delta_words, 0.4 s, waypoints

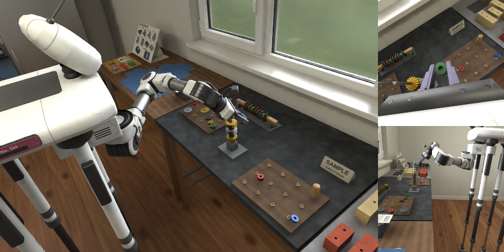R 139 624 876, 70 70 13, 18 0 -98, 26. Base. Camera 902, -7 58 81, 99 13 0

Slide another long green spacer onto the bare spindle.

R left 27 up 50 away 96 ccw 15 close 6 B500500500
